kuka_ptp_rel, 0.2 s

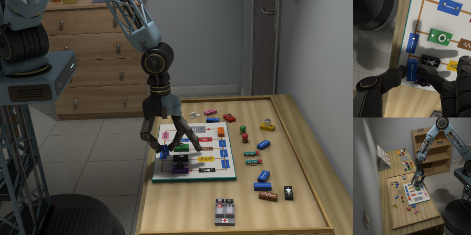R joints 45 34 17 121 -22 27 -19, 529 -282 87, 0 -1 -100, 99 15 0, 16, tips 0 -21 175, 30 102 174, 0 18 177, -30 99 175. Torso joints 488. Base. Camera 578 -1379 708, -1 90 -43, 100 -2 -6

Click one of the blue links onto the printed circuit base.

PTP_REL {A1 -4.58, A2 -0.62, A3 -2.67, A4 3.12, A5 1.86, A6 -3.45, A7 8.31}
GRIP(0.7)
